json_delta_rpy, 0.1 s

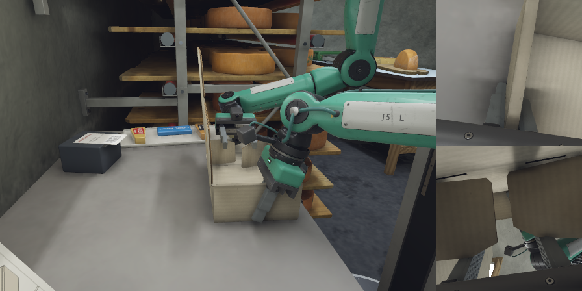R 420 -167 79, 18 95 -24, -98 19 -2, 63. L 454 46 18, 34 -5 -94, -18 -98 -1, 10. Base. Camera 656 483 337, -25 -90 -36, -97 26 1

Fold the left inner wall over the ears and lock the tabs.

{"right": {"grip": 0.59}, "left": {"position": {"x": 0.0, "y": 0.1, "z": 0.5}, "grip": 0.08}}
